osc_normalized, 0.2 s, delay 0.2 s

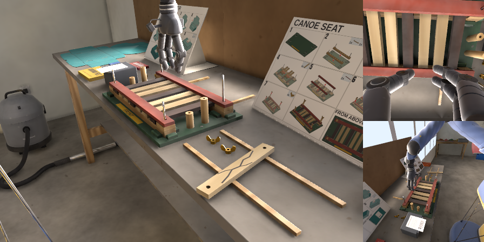R 759 19 939, -1 0 -100, 1 100 0, 42, tips 0 -33 176, 15 32 178, -15 32 178. Base. Camera 256 -957 1244, 42 80 -43, 86 -50 -8

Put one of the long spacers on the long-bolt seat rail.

[-0.045, 0.134, 0.017, 0.015, 0.001, 0.653, 0.45, 0.000, 0.000, 0.000, 0.000, 0.000, 0.000, 0.000, 0.000, 0.000, 0.000, 0.000, 0.000]
